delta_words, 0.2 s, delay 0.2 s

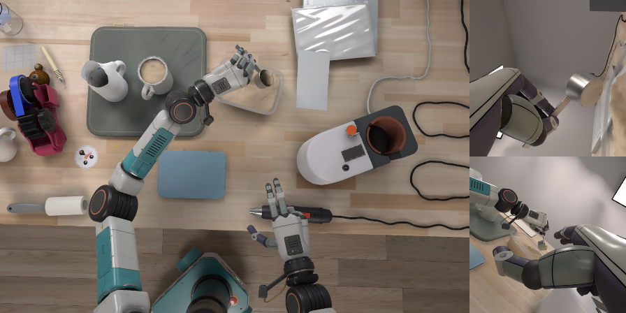R 95 871 -39, -10 87 49, -17 -50 85, 85, tips 82 26 99, 24 124 108, 4 129 114, -8 29 64, -16 31 56. L 34 915 351, 47 44 77, -76 64 10, 0, tips 16 -42 121, 20 -55 121, 3 -51 122, -12 -47 118, -28 -50 106. Camera 1957, 0 99 11, 100 0 0

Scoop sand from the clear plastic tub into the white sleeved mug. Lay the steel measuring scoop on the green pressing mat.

R left 1 near 1 close 1t500501500i500500500m500500500r499500499l501500501 L near 1 tipaway 0t502473484i500520492m501508496r501501499l500500500
